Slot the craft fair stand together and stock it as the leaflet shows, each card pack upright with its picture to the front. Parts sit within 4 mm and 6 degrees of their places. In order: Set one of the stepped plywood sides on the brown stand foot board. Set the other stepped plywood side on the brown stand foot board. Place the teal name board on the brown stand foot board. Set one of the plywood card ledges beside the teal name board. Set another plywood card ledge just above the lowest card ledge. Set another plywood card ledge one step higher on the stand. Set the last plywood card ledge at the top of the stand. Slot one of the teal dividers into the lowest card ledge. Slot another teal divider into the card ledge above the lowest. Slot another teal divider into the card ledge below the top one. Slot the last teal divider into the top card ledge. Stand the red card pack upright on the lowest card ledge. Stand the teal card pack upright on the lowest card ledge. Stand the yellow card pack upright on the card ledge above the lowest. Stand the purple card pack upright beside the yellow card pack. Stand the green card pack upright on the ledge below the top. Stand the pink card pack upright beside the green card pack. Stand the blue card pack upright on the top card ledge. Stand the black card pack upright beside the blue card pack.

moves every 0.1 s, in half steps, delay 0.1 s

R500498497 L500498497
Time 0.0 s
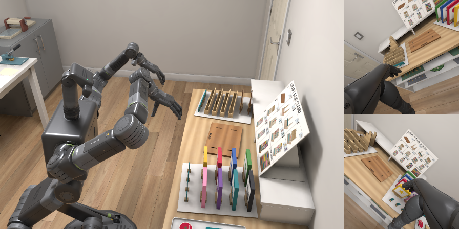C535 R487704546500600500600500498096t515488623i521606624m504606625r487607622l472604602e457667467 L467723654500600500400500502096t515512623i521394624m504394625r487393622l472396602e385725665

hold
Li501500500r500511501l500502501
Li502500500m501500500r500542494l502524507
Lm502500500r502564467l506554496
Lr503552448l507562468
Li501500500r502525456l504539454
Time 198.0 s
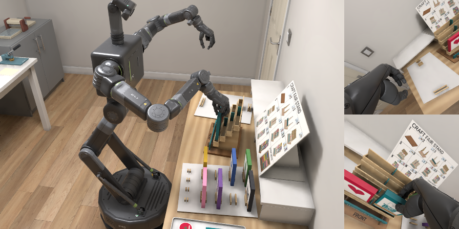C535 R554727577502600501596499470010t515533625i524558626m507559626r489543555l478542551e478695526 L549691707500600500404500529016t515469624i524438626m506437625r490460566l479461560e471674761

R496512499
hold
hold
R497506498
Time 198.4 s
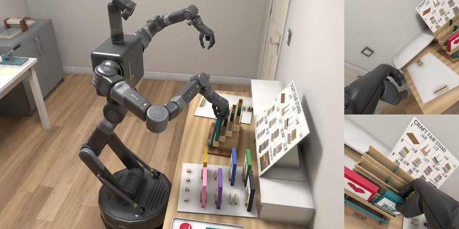C535 R554730577502600501595498470010t516533625i524558626m507559626r489543555l478542551e477696525 L549691707500600500404500529016t515469624i524438626m506437625r490460566l479461560e471673761

R497514498500502500500
R497520498
R497518498t502515495i498490496m499495498
R497512498t501505499i499497499m500498499
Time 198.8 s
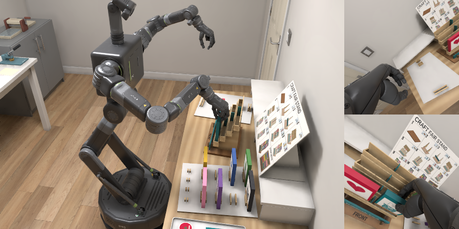C535 R554733577502600501595499469010t515533625i524558626m507559626r489543555l478542551e477697526 L549691707500600500404500529016t515469624i524438626m506437625r490460566l479461560e471673761

Rt500499500i500501500m500501500
Rt500499500i500501500m500501500
Rt500498500i500502500m500502500
Rt500498500i500502500m500502500
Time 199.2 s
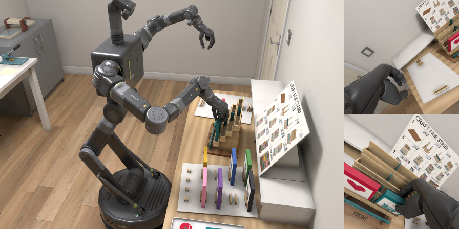C535 R554734577502600501595498470014t515531625i524560626m507560626r489543555l478542551e476698526 L548691707500600499404500529016t515469624i524438626m506437625r490460566l479461560e470673761

Rt500495500i500507500m500505500r500499501l500499501
Rt500494499i500509499m500507499l501498505
Rt500496499i500507499r500498506l500498503
Rr500499504l501498505
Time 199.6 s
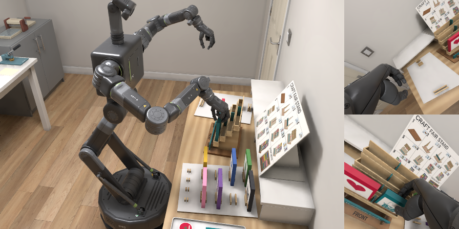C535 R554734577502600501595499469026t515526625i524567626m507566625r490542557l478541553e476698525 L549691707500600500404500529016t515469624i524438626m506437625r490460566l479461560e471673761

Rm499501500r500498507l500500503
hold
Ri500499500r500499505l501500502
Rr500500502
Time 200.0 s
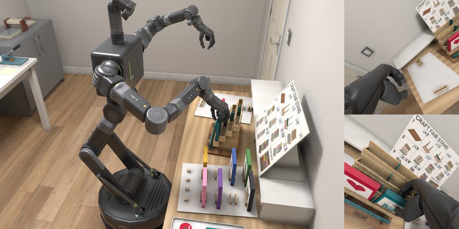C535 R554734577502600501595499469029t515525624i524569625m506568625r490540564l478540557e476698525 L549691707500600500404500529016t515469624i524438626m506437625r490460566l479461560e471673761

hold
Rr500500501l500500501
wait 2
R498478499l501499501
R495460494
R486446472501498498500
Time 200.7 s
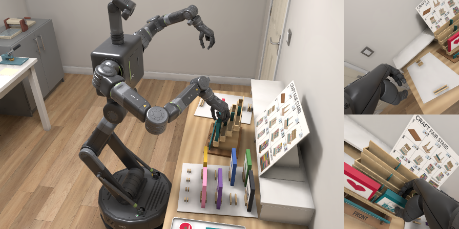C535 R554733577502600501595499469028t515525624i524568625m506568625r490540566l478539559e476698525 L549691707500600500404500529016t515469624i524438626m506437625r490460566l479461560e471673761

R476450445502494501500
R467466421502494501500
R461488411500492500500e438488439
R455506402500492500500e425492437
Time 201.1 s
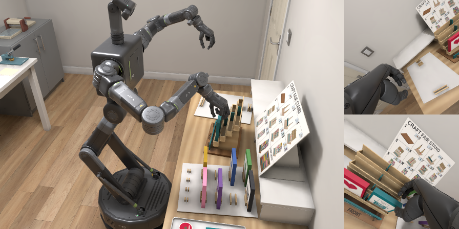C535 R550724568502600501596499472028t515525624i524568625m506568625r490540567l479539560e471694518 L549691707500600499404500529016t515469624i524438626m506437625r490460566l479461560e471673761

R453512395499490502500e415492437
R453514393500490503500e409492442
R454514394499490502500e408490449
R456516398500490500500e414486458
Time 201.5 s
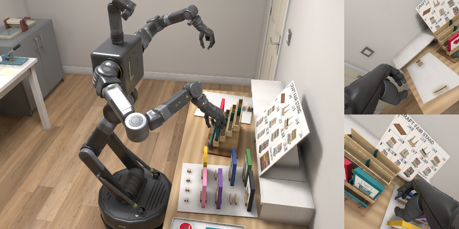C535 R542726548501600501598499478028t515525624i524568625m506568625r490540567l479539560e455692506 L548691706500600499404500529016t515469624i524438626m506437625r490460566l479461560e471674761

R459518405500492500500
R462524410500492500500
R466532418500492500500
R477544448
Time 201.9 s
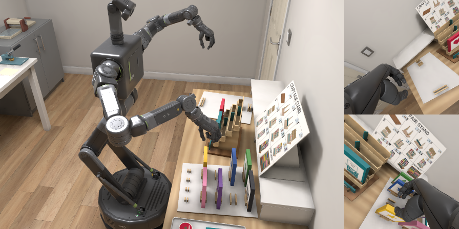C535 R534730529501600500599499484028t515525624i524568625m506568625r490540567l479539560e438690498 L548691707500600499404500529016t515469624i524438626m506437625r490460566l479461560e471674761

R489546477
R498532496
R502512501
hold
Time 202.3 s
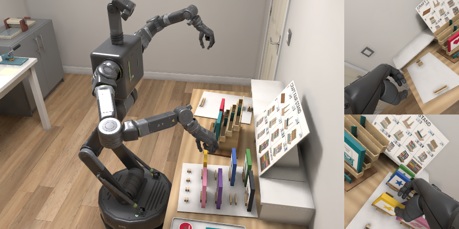C535 R531738522501600501599500487028t515525624i524568625m506568625r490540567l479539560e433691497 L548691706500600500404500529016t515469624i524438626m506437625r490460566l479461560e471674761

hold
hold
R498510499
R500522497499500502500
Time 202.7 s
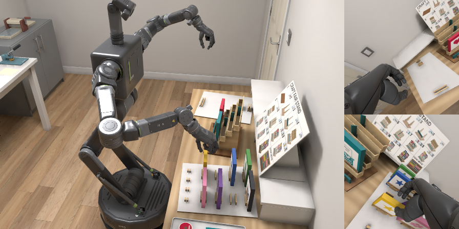C535 R531738522501600501599499487028t515525624i524568625m506568625r490540567l479539560e433691497 L548691706500600500404500529016t515469624i524438626m506437625r490460566l479461560e471674761

R498532499
R500530500
R500528500
R498524499
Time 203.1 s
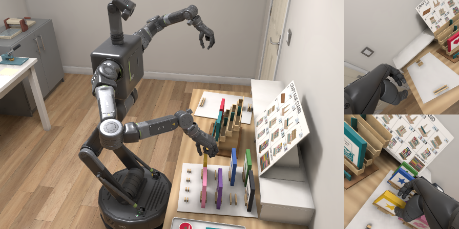C535 R531744522500600500599500487028t515525624i524568625m506568625r490540567l479539560e433693497 L548691706500600500404500529016t515469624i524438626m506437625r490460566l479461560e471674761

R498516499
hold
hold
Rt500502500i500498500m500498500
Rt500505500i500495500m500495500
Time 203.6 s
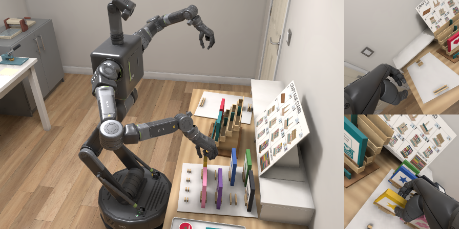C535 R531747522500600500599500487028t515525624i524568625m506568625r490540567l479539560e433694498 L548691706500600500404500529016t515469624i524438626m506437625r490460566l479461560e471674761

hold
Rt500504500i500495500m500495500
Rt500504500i500495500m500495500
Rt500504500i500495500m500495500
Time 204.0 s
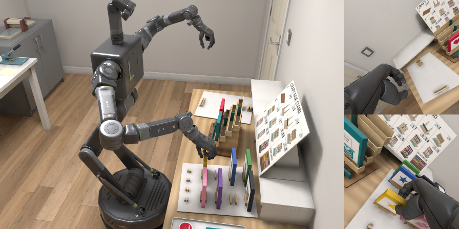C535 R531747522500600500599500487017t515530624i524562625m506563625r490540567l479539560e433694498 L548691706500600500404500529016t515469624i524438626m506437625r490460566l479461560e471674761

Rt500504500i500495500m500495500
Rt500501500i500499500m500499500
Rt501508498i499497499m500497499r500501498l500500499
Rt501515495i499494497m500495497r500500497l500500497
Rt502519494i498491497m500492496l501500497
Rr500500497
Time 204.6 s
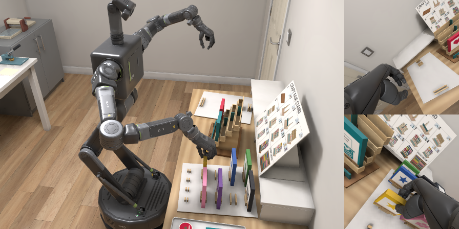C535 R531747522500600500599500487012t515532624i524559625m506559625r490540565l479539559e433694498 L548691707500600500404500529016t515469624i524438626m506437625r490460566l479461560e471674761

Rt502518494i498490497m499491496r500500497l501501497
hold
Rr500500497
Rr500500497l500500498
R500490500
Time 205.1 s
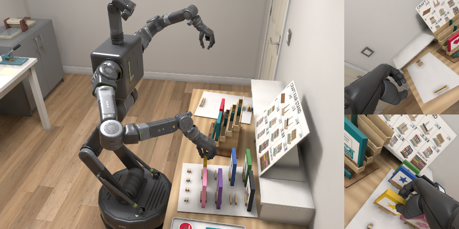C535 R531747522500600500599500487010t515533624i524559625m506559625r490540561l479540555e433694498 L548691707500600500404500529016t515469624i524438626m506437625r490460566l479461560e471674761

R500472500r500501497l500500498
R501448498
R500428497
R498406499t501518494r500501499l500501499
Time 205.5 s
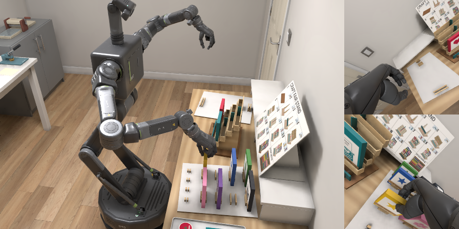C535 R531742522500600500599500487010t515533624i524559626m506559625r490540558l479540552e433693497 L548691706500600500404500529016t515469624i524438626m506437625r490460566l479461560e471674761

R498382499e512458494
R500370500e516454495
R500368500r500501499l500501499e518454496
R506382512
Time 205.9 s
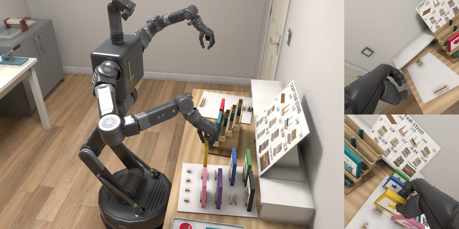C535 R531721522500600500599500487010t515533624i524559625m506559625r490541557l478541551e434686496 L548691706500600500404500529016t515469624i524438626m506437625r490460566l479461560e471674761

R515394531500502500500
R527418555502504501500t502518494r499501499
R537438575500504500500
R545460591500504500500
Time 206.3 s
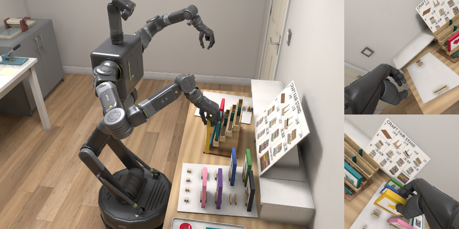C535 R534700527500600500599500485010t515533624i524559625m506559625r490542556l478542551e443679498 L548691706500600500404500529016t515469624i524438626m506437625r490460566l479461560e470674761

R551472603500506500500
R555478611500506500500
R554480615498506499500e598482565
R556480616500506497500e592476571
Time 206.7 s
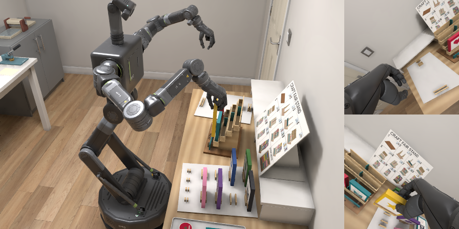C535 R543694547500600500598500482010t515533624i524559625m506559625r490543556l478542551e462677507 L548691707500600500404500529016t515469624i524438626m506437625r490460566l479461560e471674761

R556480616500506497500e589474581
R556480616501506498500e583474589 Le501504498
R555478618501506498500e577470594
R553482614498506499500
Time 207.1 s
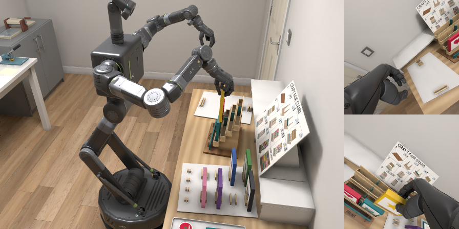C535 R555690571501600500597499478010t515533624i524559625m506559625r490543556l478542551e480672523 L549691707500600500404500529016t515469624i524438626m506437625r490460566l479461560e470673761

R551478610500506497500
R547490602
R546502596500504497500
R537530577500504497500
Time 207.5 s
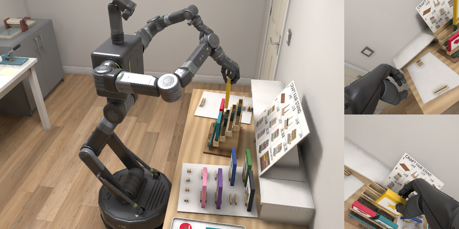C535 R565687594501600500597499474010t515533624i524559625m506559625r490543556l478542551e492667543 L549691707500600500404500529016t515469624i524438626m506437625r490460566l479461560e471674761

R523564549
R509582522501502498500
R501574506e500536500
R497548500
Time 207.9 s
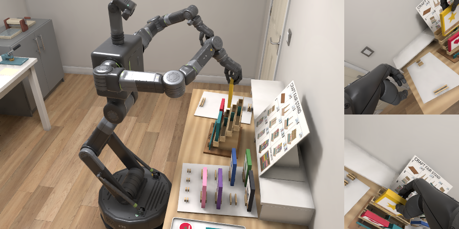C535 R571698606501600499596498472010t515533624i524559625m506559625r490543556l478542551e496672554 L549691707500600499404500529016t515469624i524438626m506437625r490460566l479461560e471674761

R496522499
hold
hold
hold
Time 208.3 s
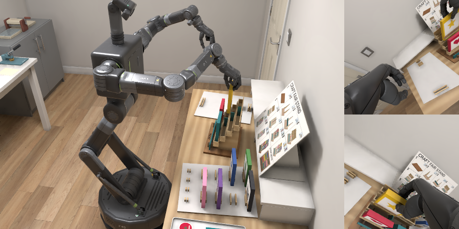C535 R571705606502600500596498472010t515533624i524559625m506559625r490543556l478542551e495675554 L549691706500600500404500529016t515469624i524438626m506437625r490460566l479461560e471674761

hold
hold
R496496495
hold
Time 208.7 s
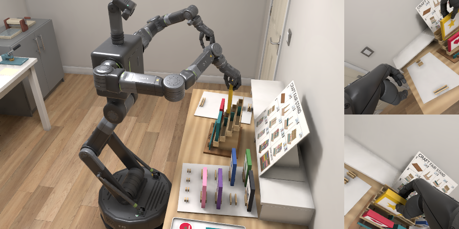C535 R571705606502600500596498472010t515533624i524559625m506559625r490543556l478542551e495674554 L549691707500600500404500529016t515469624i524438626m506437625r490460566l479461560e471674761

hold
hold
R491508498502502501500
R486520499506502502500
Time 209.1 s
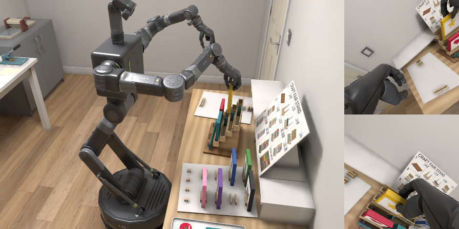C535 R571705605502600500596498472010t515533624i524559625m506559625r490543556l478542551e495674553 L549691707500600500404500529016t515469624i524438626m506437625r490460566l479461560e471674761

R487530500
R493534500
R498536499
R502536497
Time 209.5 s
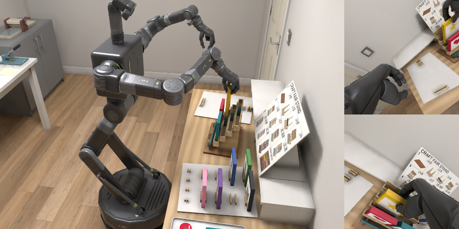C535 R569711606501600502596500471010t515533624i524559625m506559625r490543556l478542551e495678552 L549691707500600500404500529016t515469624i524438626m506437625r490460566l479461560e471674761

R502530497
R502528497
R500524497
R498522499
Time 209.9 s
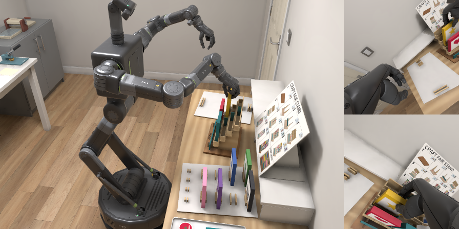C535 R571718605501600502596500471010t515533624i524559625m506559625r490543556l478542551e494682552 L549691707500600500404500529016t515469624i524438626m506437625r490460566l479461560e471674761

R496512499
hold
hold
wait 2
R496504499
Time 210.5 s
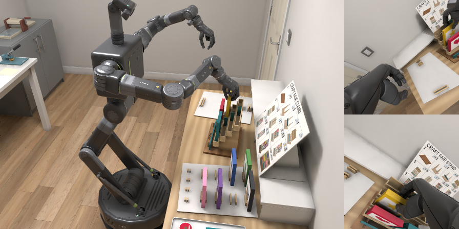C535 R570721605501600502596500471010t515533624i524559625m506559625r490543556l478542551e494684552 L549691707500600500404500529016t515469624i524438626m506437625r490460566l479461560e471674761

R496512499
R496520499
R496520499t502514496i499493498m500494498
R496514499t501505499i500498499m500498499
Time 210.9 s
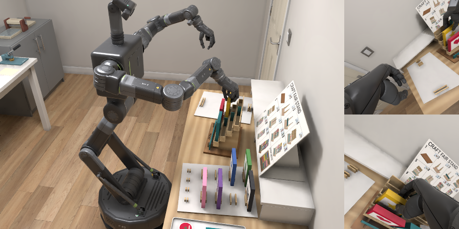C535 R570724606501600502596500471010t515533624i524559626m506559625r490543556l478542551e494686552 L549691707500600500404500529016t515469624i524438626m506437625r490460566l479461560e471674761

Rt500499500i500501500m500501500
Rt500499500
Rt500498500i500502500m500502500
Rt500498500i500502500m500502500
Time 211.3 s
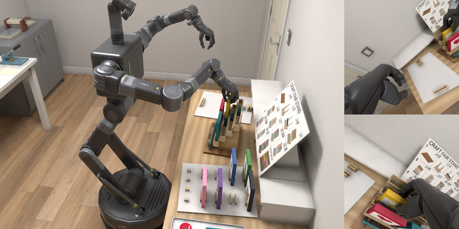C535 R570725606501600502596500471014t515531625i524560626m506560625r490543556l478542551e494687552 L548691707500600500404500529016t515469624i524438626m506437625r490460566l479461560e471674761

Rt500495500i500507500m500506500r500499502l500499501
Rt500494500i500507500m500507500r501497503
Rt500496500r500500505l500499504
Rr500499504l501499503
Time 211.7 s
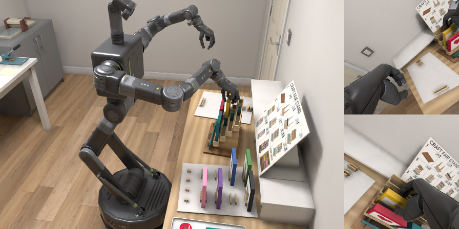C535 R570725606501600502596500471026t515526625i524567626m506567625r490541558l478541552e493687552 L549691707500600500404500529016t515469624i524438626m506437625r490460566l479461560e471674761

Rr500500507l501499506
Rr500499505
Rr500500504l501499504
Rl500500502
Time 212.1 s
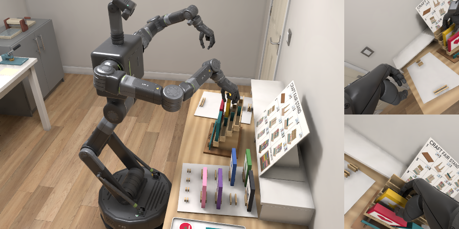C535 R570725606501600502596500471028t515525625i524568626m506568625r490540565l479539558e493687552 L549691707500600500404500529016t515469624i524438626m506437625r490460566l479461560e471674761

Rr500500501
Rl500500501
hold
hold
hold
R498498499
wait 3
R497474498
R496450492e504470495
R489436464e497464473
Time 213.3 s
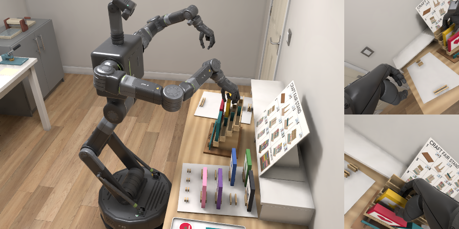C535 R570724606501600502596500471028t515525625i524568626m506568625r490540566l479539560e494686552 L549691707500600500404500529016t515469624i524438626m506437625r490460566l479461560e471674761

R482442434500498500500e483472445
R476464405e470490426
R473488393500496500500e461504419
R469510380499496502500e446512408
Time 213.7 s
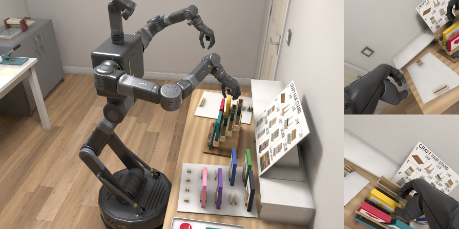C535 R568713595501600502596499472028t515525625i524568626m506568625r490540566l479539560e491681542 L549691707500600499404500529016t515469624i524438626m506437625r490460566l479461560e471674761

R467516376500494500500
R467520371500494500500
R465520369499494502500
R465520367499496502500
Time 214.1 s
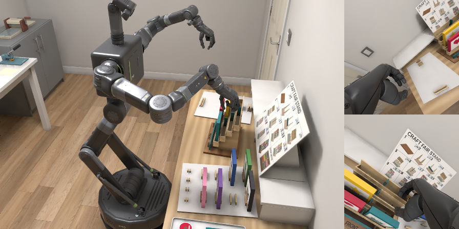C535 R562716571501600502597499475028t515525625i524568626m506568625r490540566l479539560e479684524 L549691706500600500404500529016t515469624i524438626m506437625r490460566l479461560e471674761

R465520367500496500500e421504432
R466520368500494500500e419502438
R465520367500494500500e425498447
R465520369500496500500
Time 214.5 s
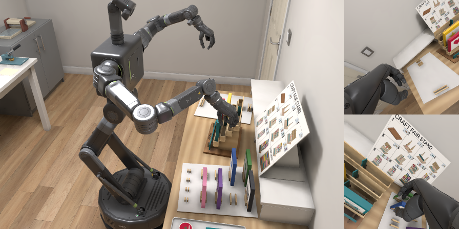C535 R556721544501600501598500479028t515525625i524568626m506568625r490540566l479539560e464686509 L549691707500600499404500529016t515469624i524438626m506437625r490460566l479461560e471674761

R466518368500496500500
R467520366500494500500
R467522371499494502500
R469520375
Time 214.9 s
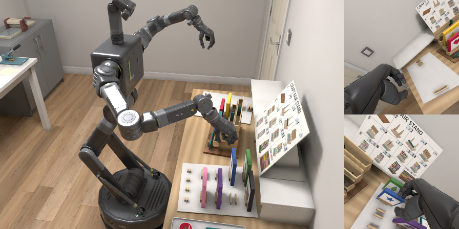C535 R550725518500600501598500482028t515525625i524568626m506568625r490540566l479539560e450686502 L548691707500600499404500529016t515469624i524438626m506437625r490460566l479461560e471674761

R470520383498496499500
R474524391498496499500e473496490
R474530401498496499500
R481542431
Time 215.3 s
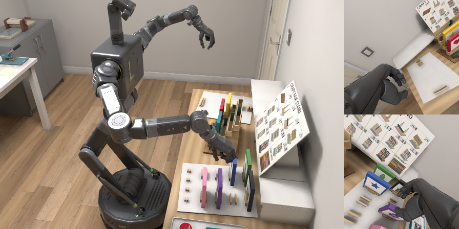C535 R544730495500600501599500485028t515525625i524568626m506568625r490540566l479539560e442686499 L548691706500600500404500529016t515469624i524438626m506437625r490460566l479461560e471674761

R489550467
R499536492
hold
hold
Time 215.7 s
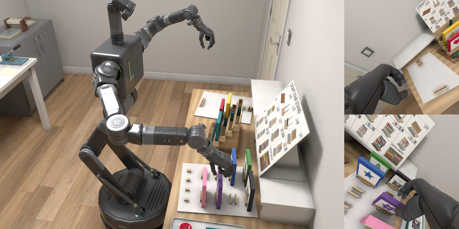C535 R542738485500600500599500487028t515525625i524568626m506568625r490540566l479539560e441689499 L548691706500600500404500529016t515469624i524438626m506437625r490460566l479461560e471674761

R497498500
hold
R498504499
R503516500
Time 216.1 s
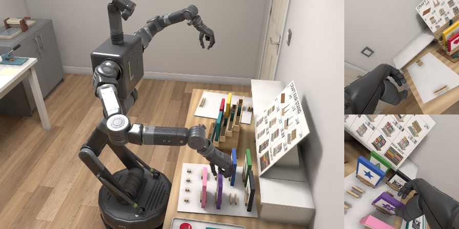C535 R542738485500600500599500486028t515525625i524568626m506568625r490540566l479539560e441689499 L548691706500600500404500529016t515469624i524438626m506437625r490460566l479461560e471674761

R504526501499498502500
R504528501
R502526501
R500526500
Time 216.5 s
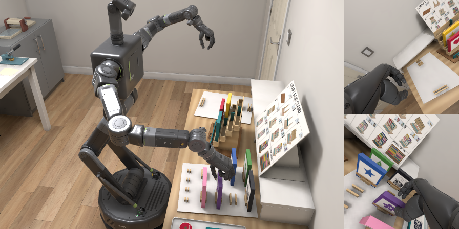C535 R543743485500600500599500487028t515525625i524568626m506568625r490540566l479539560e442690499 L548691706500600500404500529016t515469624i524438626m506437625r490460566l479461560e471674761

R497520500
hold
hold
hold
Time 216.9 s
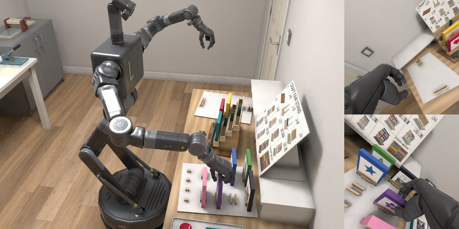C535 R543747485499600500599500487028t515525625i524568626m506568625r490540566l479539560e442692500 L548691706500600500404500529016t515469624i524438626m506437625r490460566l479461560e471674761

R500498500t500506500i500494500m500495500
hold
Rt500506500i500494500m500495500
Rt500505500i500494500m500495500
Rt500505500i500494500m500495500
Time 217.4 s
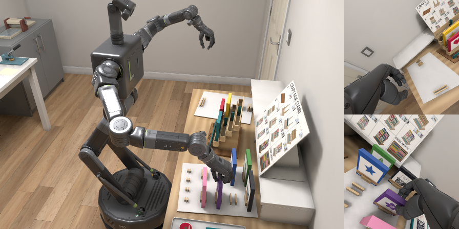C535 R543747485500600500599500487017t515530625i524562626m506564625r490540566l479539560e442692500 L548691706500600500404500529016t515469624i524438626m506437625r490460566l479461560e471674761

Rt500503500i500494500m500495500
Rt500500499i500499499m500495499
Rt501507498i499496498m500498499
Rt502516495i498493497m500496497r500500497l500500498
